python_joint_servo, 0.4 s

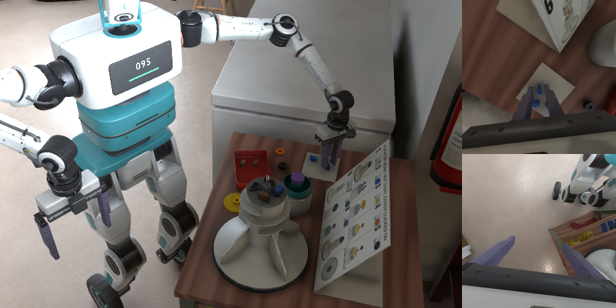R joints -16 121 9 122 112 -67 34, 357 -362 978, 0 0 -100, 0 100 0, 128. L joints 82 61 -112 68 -82 61 -11, 480 497 763, 0 0 -100, -29 -96 0, 29. Torso joints 370. Base. Camera 1111 -635 1881, -53 54 -66, 70 71 2
right.servo_j([-0.285, 2.119, 0.160, 2.122, 1.958, -1.173, 0.599])
right.gripper.move(0.128)
left.servo_j([1.429, 1.064, -1.960, 1.184, -1.435, 1.069, -0.192])
left.gripper.move(0.029)
torso.move(0.370)
base.move(0.000, 0.000, 0.000)

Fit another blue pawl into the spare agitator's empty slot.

left.servo_j([1.416, 1.057, -1.960, 1.175, -1.433, 1.056, -0.194])
left.gripper.move(0.000)
